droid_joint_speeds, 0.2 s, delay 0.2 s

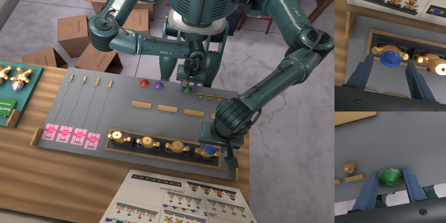R joints 93 13 -106 116 76 -77 -75, 345 7 32, 17 1 -99, 2 -100 0, 41. L joints 100 16 -95 60 91 -87 -137, 613 107 170, 17 3 -99, -1 -100 -3, 54. Torso joints 329. Base. Camera 733 -22 746, -35 -6 -94, -17 98 1

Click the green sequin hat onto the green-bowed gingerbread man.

[0.14, 0.04, 0.15, 0.04, 0.20, -0.10, -0.05, 0.72, 0.02, 0.72, -0.09, 1.23, -0.03, 0.11, 0.54, 0.50, 0.006, 0.000, 0.000, 0.00]
